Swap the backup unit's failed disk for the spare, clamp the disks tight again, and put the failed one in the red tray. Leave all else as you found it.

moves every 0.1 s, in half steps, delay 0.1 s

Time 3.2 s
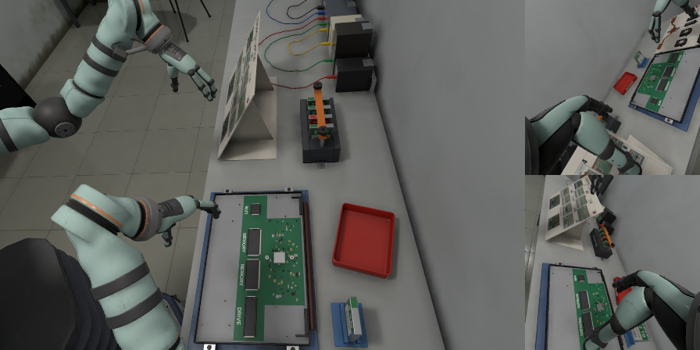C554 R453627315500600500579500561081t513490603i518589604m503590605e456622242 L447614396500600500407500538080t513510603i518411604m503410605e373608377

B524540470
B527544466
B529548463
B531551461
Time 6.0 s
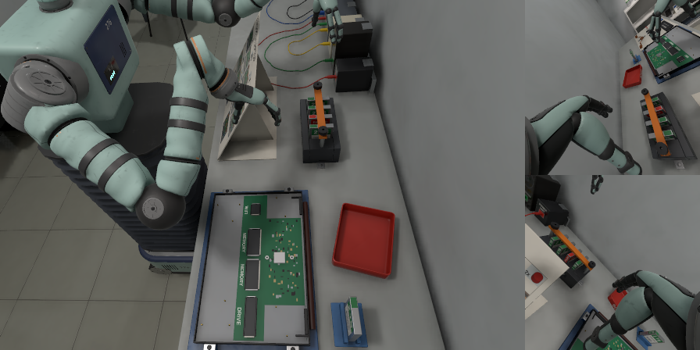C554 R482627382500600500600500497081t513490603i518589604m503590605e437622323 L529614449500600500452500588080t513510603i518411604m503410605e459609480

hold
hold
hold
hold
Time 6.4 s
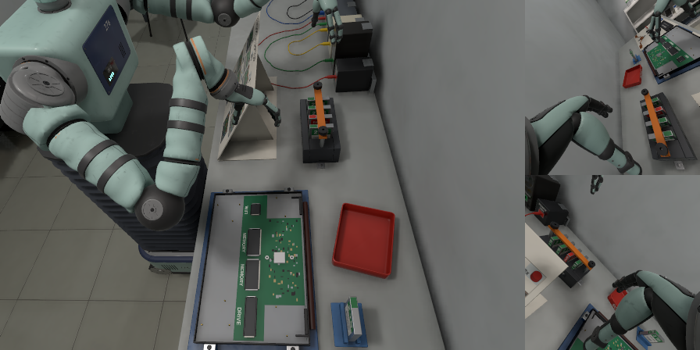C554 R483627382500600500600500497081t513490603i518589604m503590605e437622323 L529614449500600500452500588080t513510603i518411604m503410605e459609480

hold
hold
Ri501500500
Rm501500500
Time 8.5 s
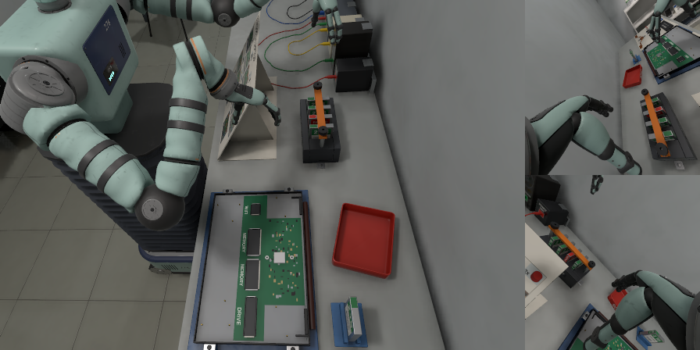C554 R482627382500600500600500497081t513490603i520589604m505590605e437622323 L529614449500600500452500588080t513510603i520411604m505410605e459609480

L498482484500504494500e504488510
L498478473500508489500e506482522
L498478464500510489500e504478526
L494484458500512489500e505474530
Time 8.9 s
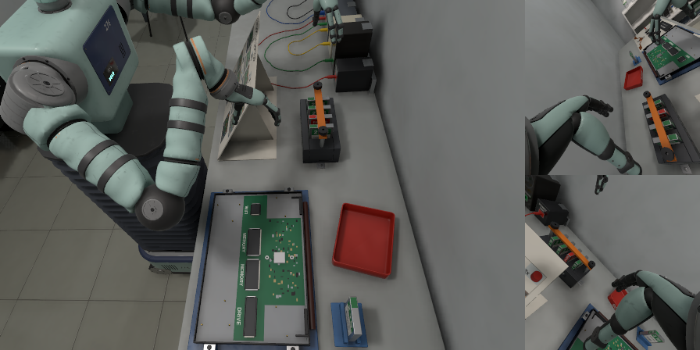C554 R482627382500600500600500497081t513490603i520589604m505590605e437622323 L529611446505600500455502589080t513510603i520411604m505410605e460607482

L492498457499514491500e503472538
L490512463499512493500e504468543
L489532474499510497500e498470545
L489550489498506504500e497470544
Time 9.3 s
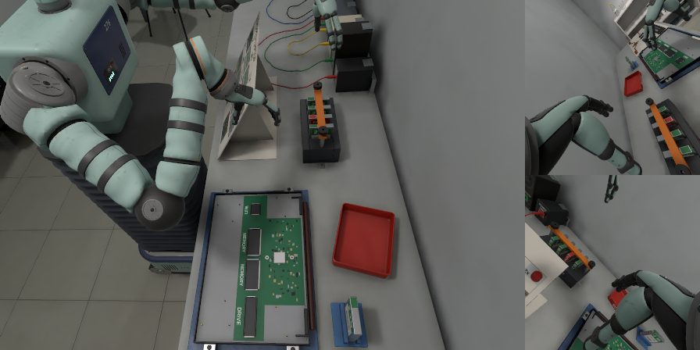C554 R482627382500600500600500497081t513490603i520589604m505590605e437622323 L528611436511599501464504593080t513510603i520411604m505410605e461601491

L491564507499498508500e497470544
L493572527498492510500e493472547
L497572542498488510500e490476544
L498566551498486510500e489482537
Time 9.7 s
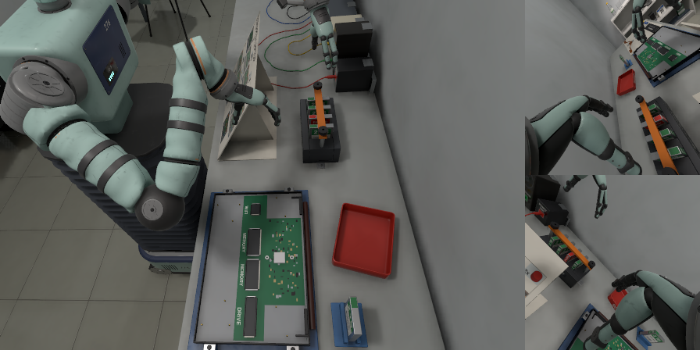C554 R482627382500600500600500497081t513490603i520589604m505590605e437622323 L527625437507600501463502593080t513510603i520411604m505410605e459594501

L498556551499486508500e489486530
L499542543500486506500e493488521
L500526530500490504500e495494511
L498510514e499498502
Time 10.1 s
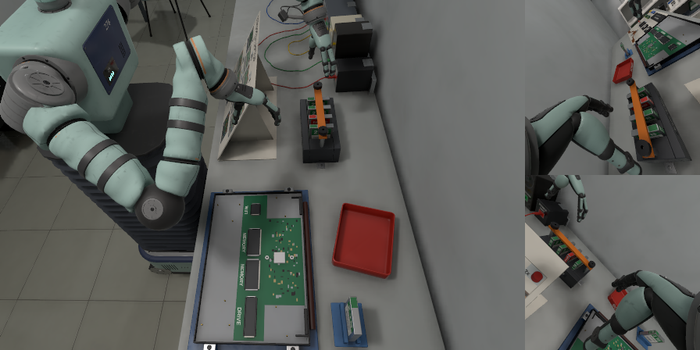C554 R482627382500600500600500497081t513490603i520589604m505590605e437622323 L527639448500600500453500588080t513510603i520411604m505410605e457590509

hold
hold
hold
hold
hold
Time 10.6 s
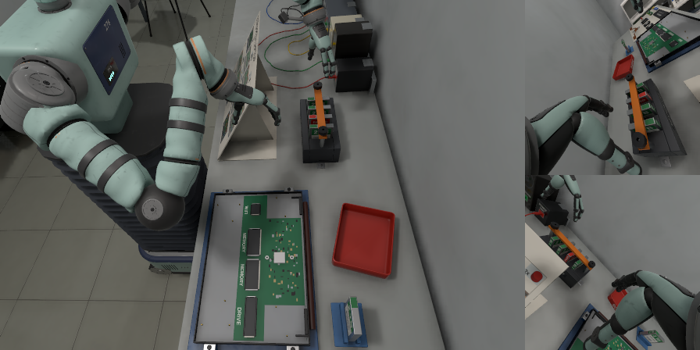C554 R482627382500600500600500497081t513490603i520589604m505590605e437622323 L527640449500600500452500588080t513510603i520411604m505410605e457590510

L498496499
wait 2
R512504507t500502501i500495501m500497500e505502509
R532514516t500508501i500489501m500492500e509504519
R553522523t500512501i500486501m500488500
R566526530t500512501i500488500m500488500
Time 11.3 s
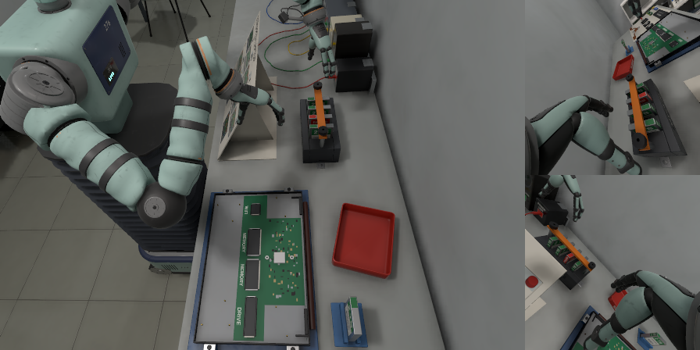C554 R486629384499600500600501497081t513491604i520583605m505586605e439622325 L527640449500600500452500588080t513510603i520411604m505410605e457590510

R577532535i500489500m500488500
R586536539501498498500t500505499i500496500m500489500e519518562
R588538539t500503498i500496500m500495500e520508561
R584536538t500507499m500496500
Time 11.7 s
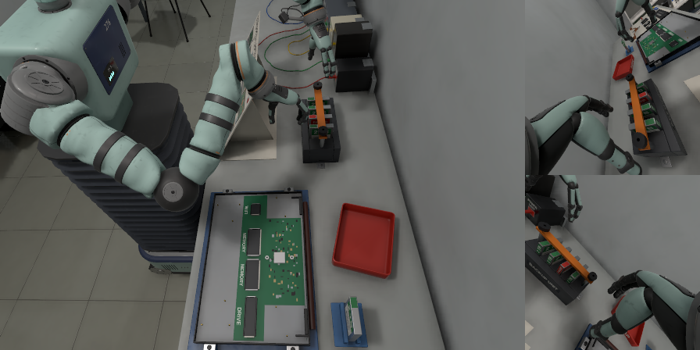C554 R503637391498600500600502497054t513504605i520570606m505571605e442626337 L527640449500600500452500588080t513510603i520411604m505410605e457590510

R573532533t500511500i500491499m500493499 L496496498
R561526526t500501500i500499500m500499500
R544518519t500506500i500498500m500497500
R529510512t500499500i500504500m500502500
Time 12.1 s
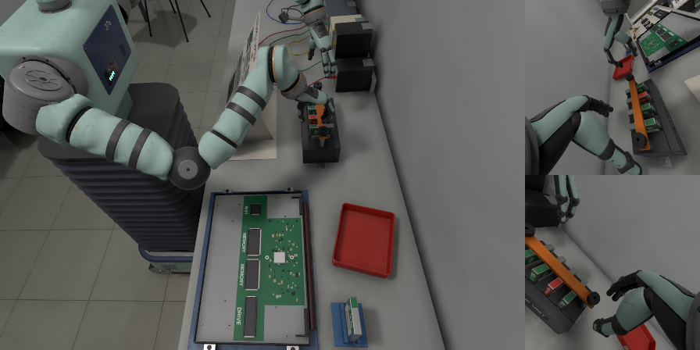C554 R520645398498600500600502498040t513512605i520564605m505565605e448623348 L527640449500600500452500588080t513510603i520411604m505410605e457589510

R518506508i500502500
R511502505m500502500
hold
hold
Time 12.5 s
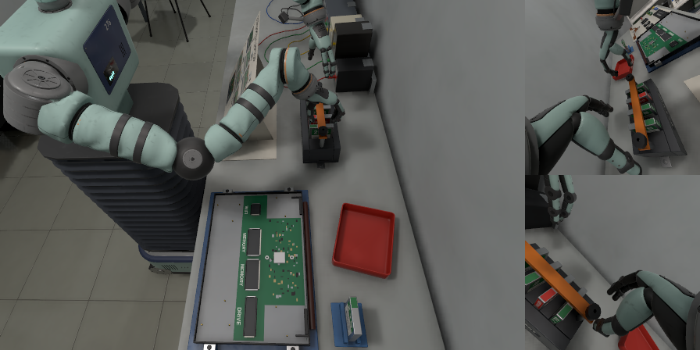C554 R526647400499600500600501498043t513512605i520567605m505567605e449621351 L527640449500600500452500588080t513510603i520411604m505410605e457589510

hold
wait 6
R496494498
hold
hold
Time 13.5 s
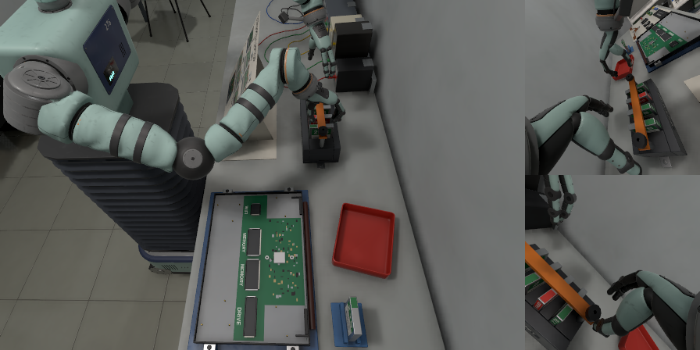C554 R526647400500600500600500498043t513511605i520567605m505567605e449621351 L527640449500600500452500588080t513510603i520411604m505410605e457589510

hold
R496494498
L498494499
Re507508499 Le504508502
R497496501e512516498 Le505512504
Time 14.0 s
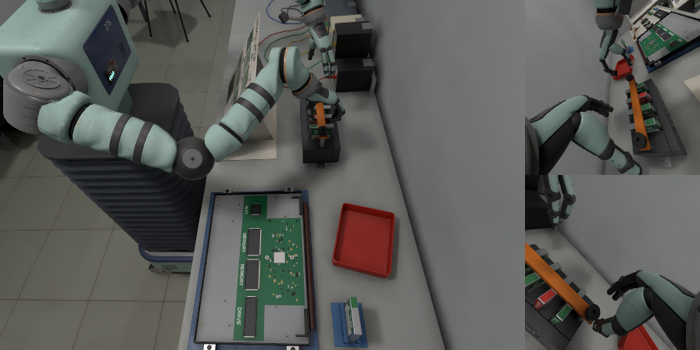C554 R525646400500600500600500498043t513511605i520567605m505567605e449621351 L527640449500600500452500588080t513510603i520411604m505410605e457589510

Re513522501 L496496498e506516507
Re514522502 Le506514507
R496492498e515526500 Le508518508
Re518528499 Le508520508
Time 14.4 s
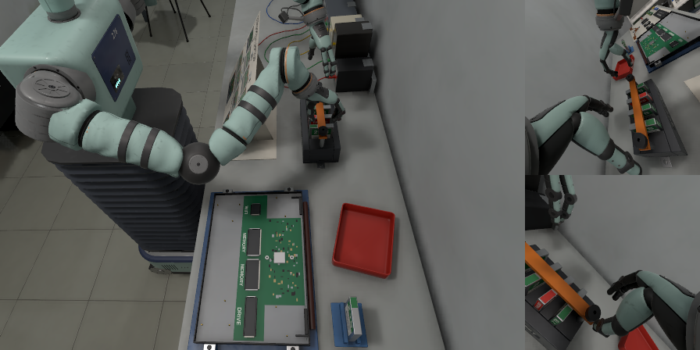C554 R526646401500600500600500498043t513511605i520567605m505567605e452626351 L527640449500600500452500588080t513510603i520411604m505410605e458592512

Re521530502 Le509520508
Re521532502 Le509522508
R498496499e521528502 Le510522507
Re520526504 Le508522506
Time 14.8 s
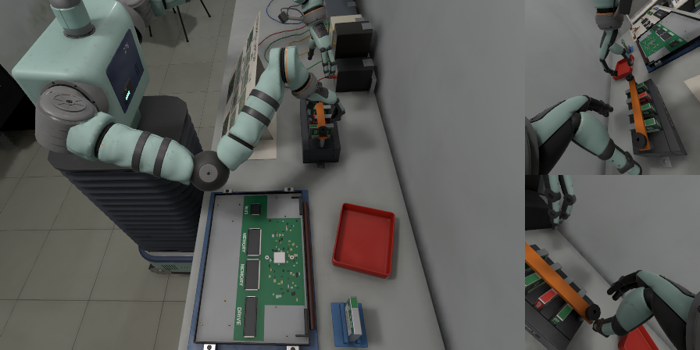C554 R525646400500600500600500498043t513511605i520567605m505567605e456633350 L527640449500600500452500588080t513510603i520411604m505410605e459596514

Re517524505 L496496498e509522504
Re517522505 Le508518501
R496498498e514518504 L496498498e508516501
Re510512502 Le507514499
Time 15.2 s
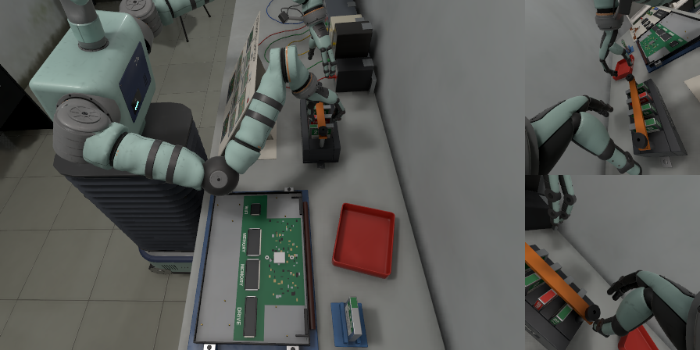C554 R525646400500600500600500498043t513511605i520567605m505567605e460639351 L527640449500600500452500588080t513510603i520411604m505410605e461600516

R498498499 L498498499
hold
hold
hold
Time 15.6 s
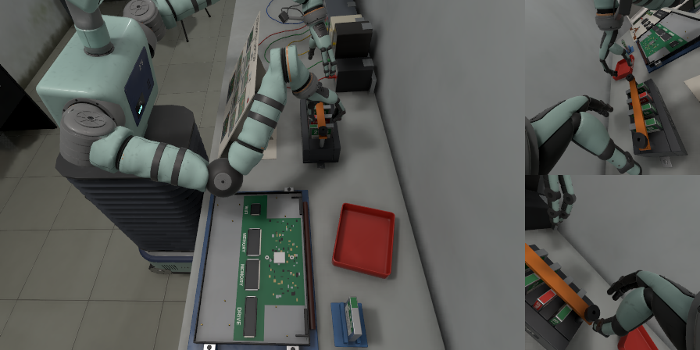C554 R526646400500600500600500498043t513511605i520567605m505567605e461640351 L527640449500600500452500588080t513510603i520411604m505410605e461601517

hold
hold
Re507484483
R496496500501498498500e512452457
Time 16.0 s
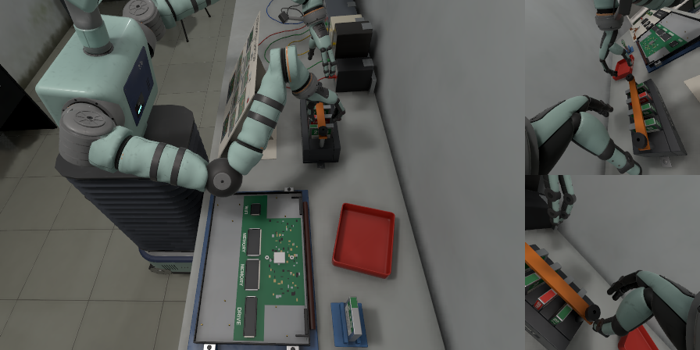C554 R526646400500600500600500498043t513511605i520567605m505567605e461640351 L527640449500600500452500588080t513510603i520411604m505410605e461602517

Re512428446
R496496498500500500500e509418454
Re507416464
Re503414473
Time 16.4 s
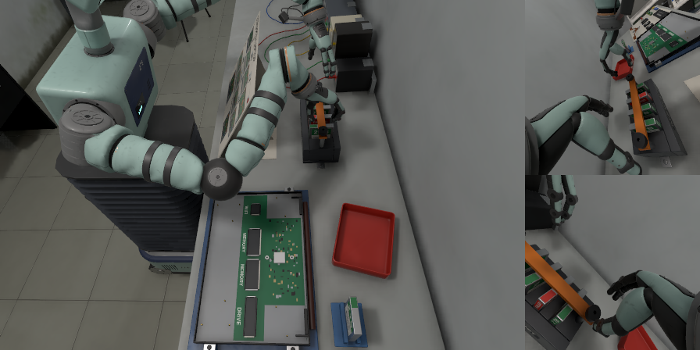C554 R525647401500600500600499498043t513511605i520567605m505567605e464627341 L527640449500600500452500588080t513510603i520411604m505410605e461602517

Re500414480
Re498416490
Re496420500
Re492420508
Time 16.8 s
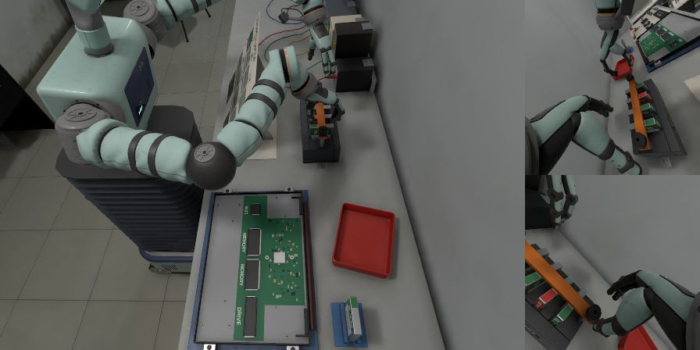C554 R525647401500600500600500498043t513511605i520567605m505567605e464607336 L527640449500600500452500588080t513510603i520411604m505410605e461602517

Re493442510
hold
R499498497
R499500497
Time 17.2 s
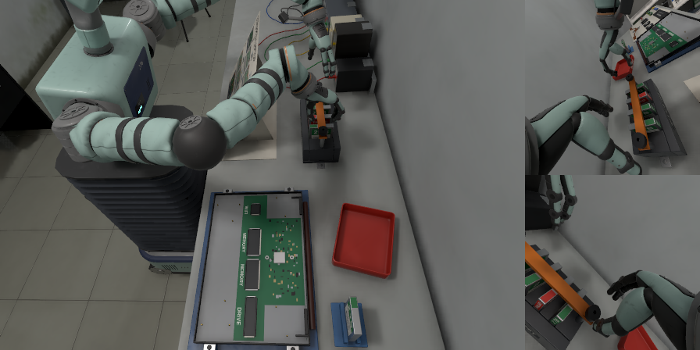C554 R525646401501600500600499498043t513511605i520567605m505567605e462594337 L527640450500600500452500588080t513510603i520411604m505410605e461602517

hold
hold
Le500482496
Le496462494
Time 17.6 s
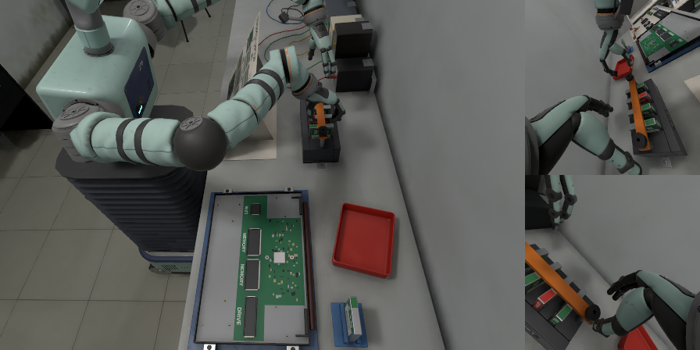C554 R526646400500600500600500498043t513511605i520567605m505567605e462595337 L527640449500600500452500588080t513510603i520411604m505410605e461602517

Le495458491
Le497458486
Le499460482
Le499462482
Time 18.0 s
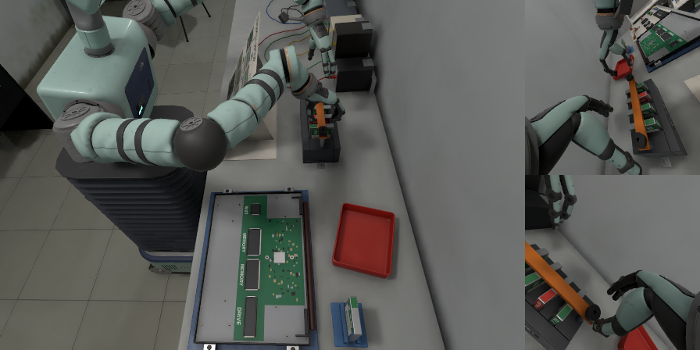C554 R526646400500600500600500498043t513511605i520567605m505567605e462595337 L527640449500600500452500588080t513510603i520411604m505410605e460592515

hold
hold
hold
hold
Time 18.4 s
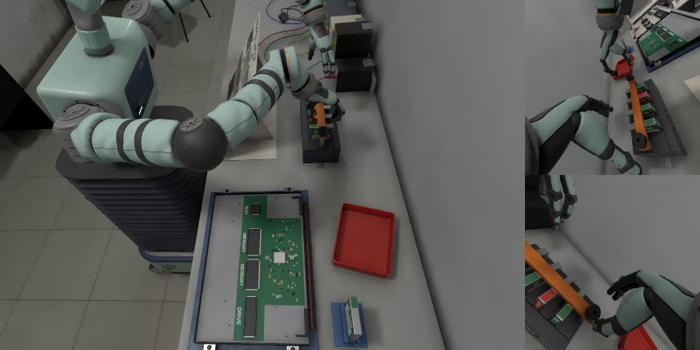C554 R525646400500600500600500498043t513511605i520567605m505567605e462595337 L527640449500600500452500588080t513510603i520411604m505410605e459587514

hold
R498518499 L496516498t500496501i500507501m500504500
R499538497 L496536498t500491501i500513501m500510500
R501540498 L496552498501498498500t500489501i500514501m500512500
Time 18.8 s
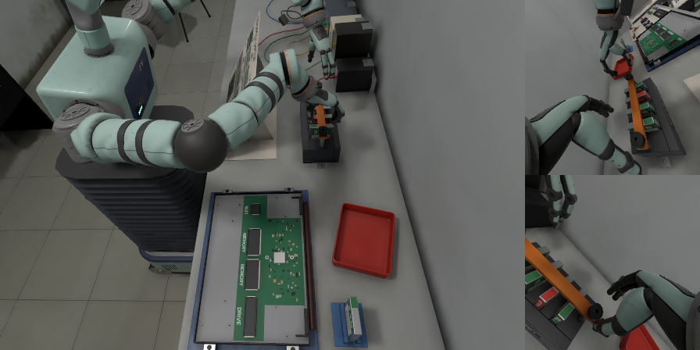C554 R525650400500600500600500498043t513511605i520567605m505567605e462596337 L527643449499600500452500588080t513508604i520415605m505413605e459588514

R498536499 L496558498t500487500i500511500m500512500
R498524499 L496546498t500489500i500509500m500512500e509522495
R496514498 L496532500t500490500i500504500m500507500e506518496
R496504498 L496520500t500494500i500504500m500505500e506516496
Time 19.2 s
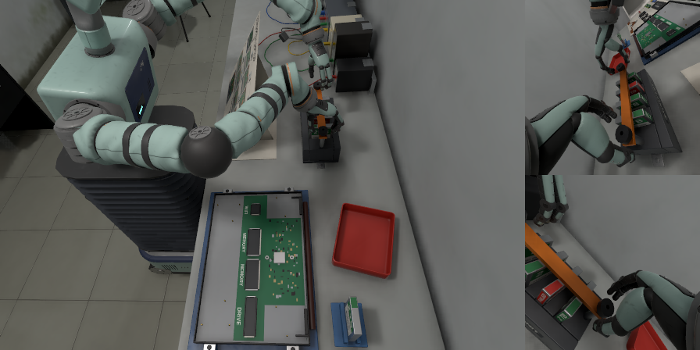C554 R526657400500600500600500498043t513511605i520567605m505567605e463600337 L527655449500600500451500587052t513494605i520430606m505428605e461592514

L496512498t500494500e507514494
L498504499t501477496i499513499m500512498e504508495
L498500499t500495500i500503500m500503500e504506495
Lt500505500i500498500m500499500e504506495
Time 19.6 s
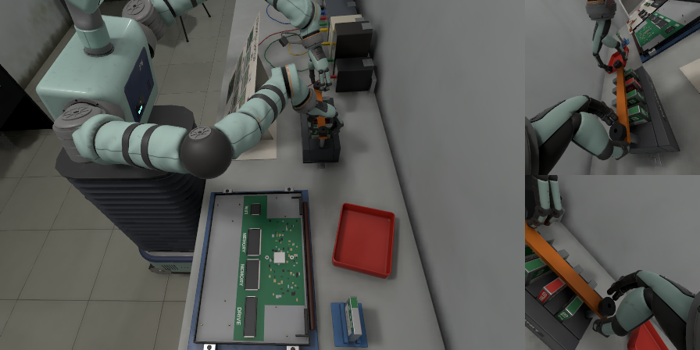C554 R526658400500600500600500498043t513511605i520567605m505567605e463601337 L527658449500600500451500587030t513479604i519438605m505436605e461594514

Lt499512501i501494500
Lt500508500
L496496498t500503500
hold
hold
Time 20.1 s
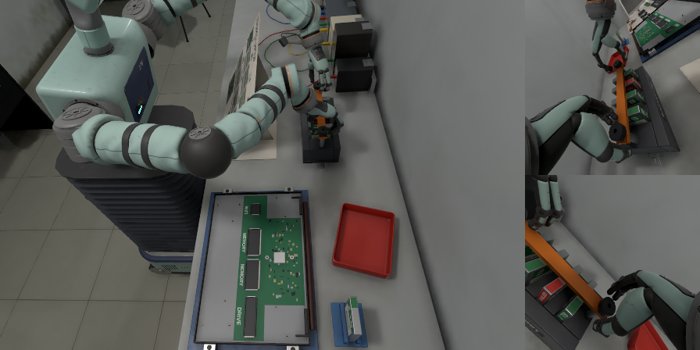C554 R526657400500600500600500498043t513511605i520567605m505567605e463601337 L527658449500600500451500587044t513489604i520433605m505432605e461594514

hold
R498498499t500505500i500495500m500495500 L498496499t500494500i500505500m500505500
L501496498
R498498499t500505500i500495500m500495500 Li500505500
Rt500505500i500495500m500495500 Lt500496500i500505500m500505500
R498498499t500505500i500495500m500495500 Lt500496500i500505500
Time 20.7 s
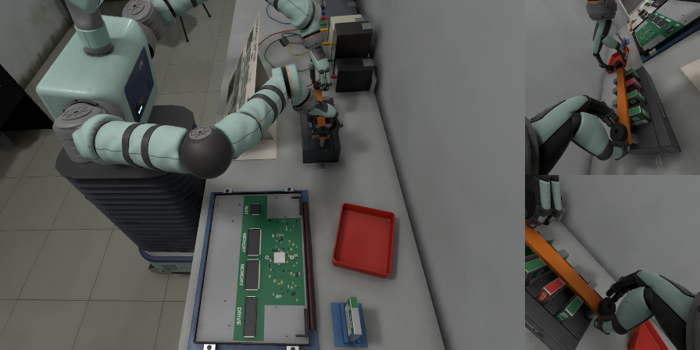C554 R526658400500600500600500498035t513516605i520563605m505563605e463601337 L527657449500600500451500587035t513485604i520437605m505437605e461594513

Rt500505500i500495500m500495500 Lt500496500i500505500m500504500
Rt500505500i500495500m500495500 Lt500496500i500505500m500505500
Rt500500499i500495500m500495500 Lt500496500i500505500
Ri500495500m500495500 Lt500496500i500505500m500505500
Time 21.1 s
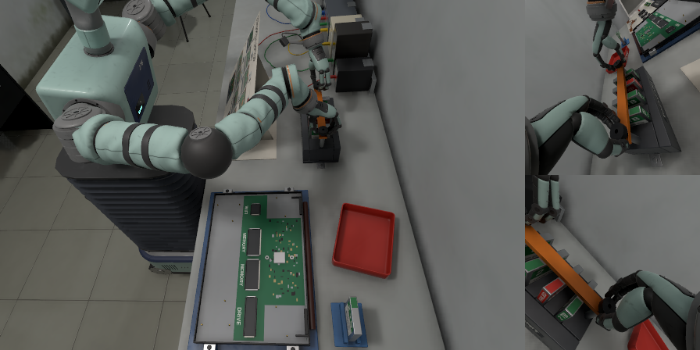C554 R526658400500600500600500498024t513520605i520557605m505557605e463601337 L527657449500600500451500587025t513481604i520443605m505442605e461594514

Rt500507498i500497499m500498499 Lt500501500i500501500m500505500
Rt501521495i499492498m500494497 Lm500505500
Rt503531489i498488495m499489494 Lt500493498i499505498m500502499
Rt504533487i498485495m499486494 Lt501480495i498511497m500506497
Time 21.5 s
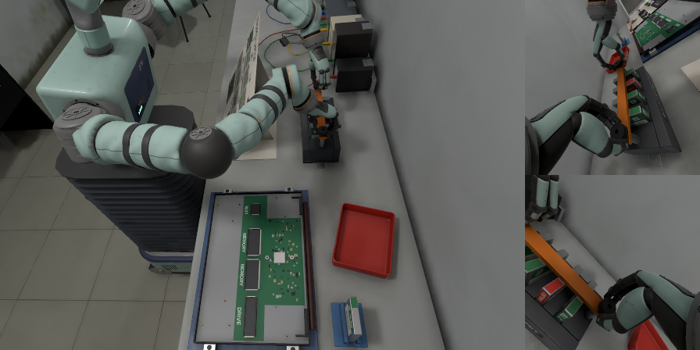C554 R526658400500600500600500498021t513521604i520554605m505555605e463601337 L527657449500600500451500587023t513481605i520445606m505446606e461594514

Ri497484494 Lt503471490i498515495m499512494
Rt502531487m500486494 Lt502477492i498513496m499510495
R499496497500492500500t502528489i498486495m500487495 L498498499500492500500t502478493
R499496497500458500500t502530487i498485494m500487494 L496498498500458500500
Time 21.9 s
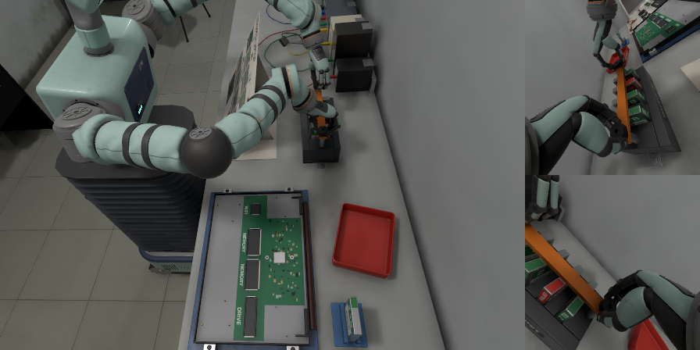C554 R526658400500600500600500498019t514523604i519554605m504554605e463601337 L527658449500600500451500587018t513477604i521446605m505447605e461594514

R499498497500422500500t502531486i498484494m500486493 L497498497500422500500t503476491i497515495m500510496e492402447
R499496497500412500500i498485494 L496500494500414500500t504474490
R500496496502418501500 L497498497500420500500t506471488i497516494m500512495
R499496497502420501500 L497498501500422500500t508469487m500513494e488422365
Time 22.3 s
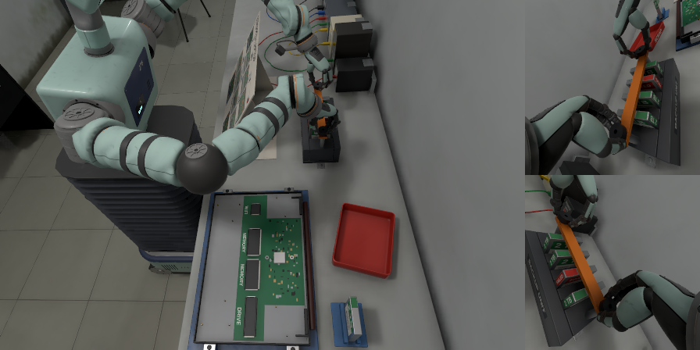C554 R526658400500600499590501544018t514523604i520554605m504554605e461606330 L527658449500600500417500555018t509478604i520447605m504447604e459576503

R499496497501410498500 L497496501503410499500i498516494e496468403
R500496500501398498500 L498496499503396499500e509504443
R500496500502394501500 L498496499501390498500t507470487e521528461
R500496500502396501500t500525490i498487495m500488495 L498498499501396498500t506475491i497514495m500511495e526540465
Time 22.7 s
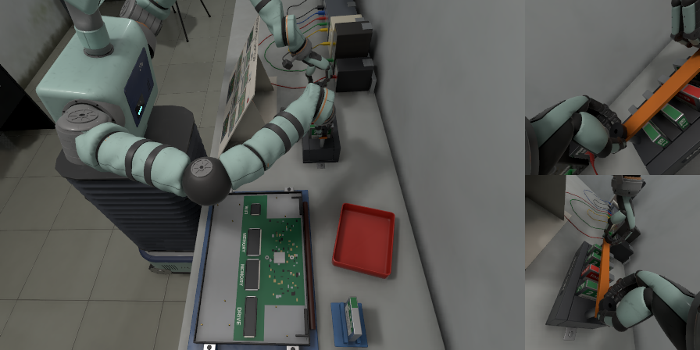C554 R526658400500600499541501591018t515523604i521554605m504554605e462614332 L527657449500600500401500490018t510477604i521446605m504447604e458566482

R498496504503430499500t500510498i499495499m500495499 L500496500500432500500t502490498i499505499m500504499e523538482
R499496508t500499500i500501500m500501500 L504496500t500501500i500499500m500499500
R511494515500508500500t500499500 L515496495502508501500i500498500e515528517
R522496525500526500500t500500499i500502500m500503500 L529496488502526501500t501500500i500497500m500498500e522542531
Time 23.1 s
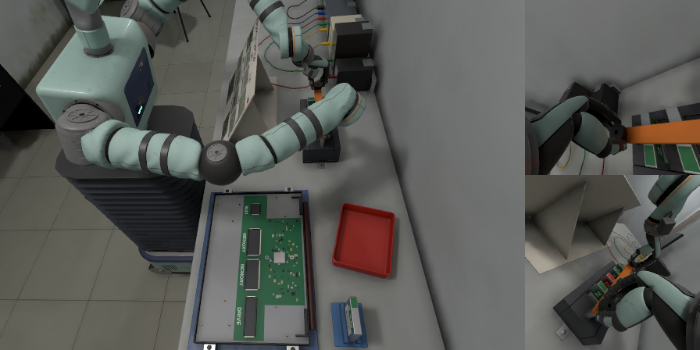C554 R526658400500600500492500600021t515521605i521555605m504554605e466617345 L528657449500600500418500443020t509480605i520447605m504447605e461571478

R520498535500532500500t499501499i500503500m500503500 L539498495500534500500t502499499i500497500m500498500e519544543
R513496540500534500500t499500499i500505500m500506500 L539498510498534499500t503499499i500494500m500494500e514538543
R498496540498534499500t500498499i500509500m500509500 L527498522498534499500t502502499i500490500m500489500
R485496535498534499500t501499499m501507500 L514496528501534498500m501491500
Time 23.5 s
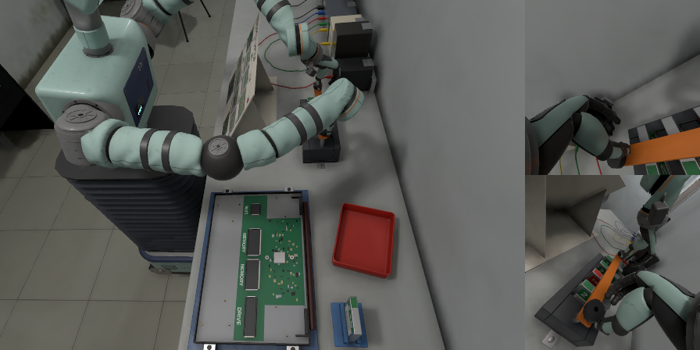C554 R531658406500600500514500599032t512513605i521558605m504558605e466616347 L535657447500600500407500462030t512486605i520443605m504444605e465578486

R474494520500534500500t504500500i499505500 L497496527501536498500
R469494502502536501500t508501501m501502500 L480496522500536500500
R470496483502536501500t510496501 L467498510500534500500t494505500
R479498467500534500500t509492502 L463498495500534500500t495508501
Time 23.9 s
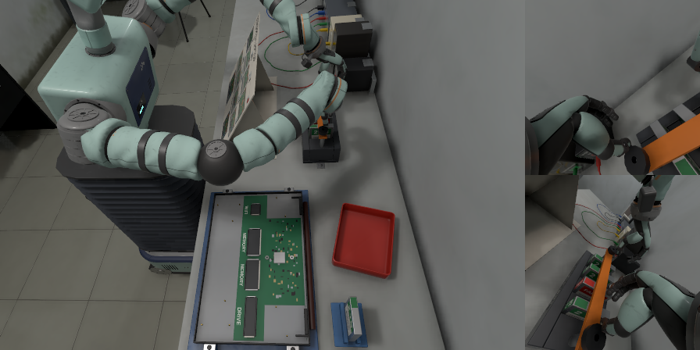C554 R528657410500600500538500592033t508520603i520565605m505565605e465613340 L537657453500600500401500487034t516481603i520434605m505435605e463580497

R496500459500534500500t505489501 L466498477500536500500t498510501
R513500460502534501500t501489501 L477498466500534500500t500507501
R526500470502534501500t498493500 L492500462500534500500t502504500
R533498484500534500500t496496500 L504498465500534500500t502500500
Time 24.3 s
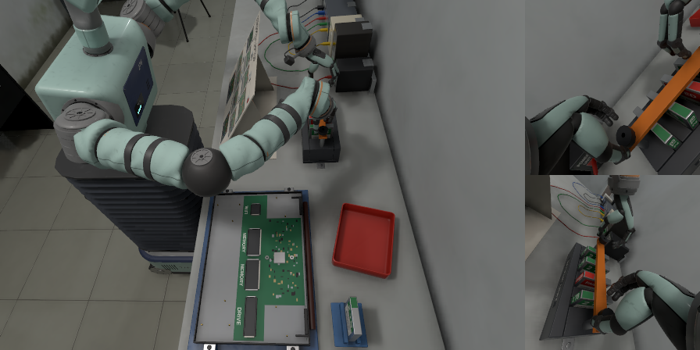C554 R527657403500600500561500579042t519511604i520566605m506566605e462610333 L530657449501600500401501513043t510490604i520434605m505435605e461580503

R532498501498534499500t496499500 L514498471499534502500t503497500
R527496514498534499500t496503500 L523498482500532500500t502494500
R517494522501534498500t497506500e512480533 L525496493500532500500t501492500
R506496526501534498500t500509501 L523496508500534500500t499490500
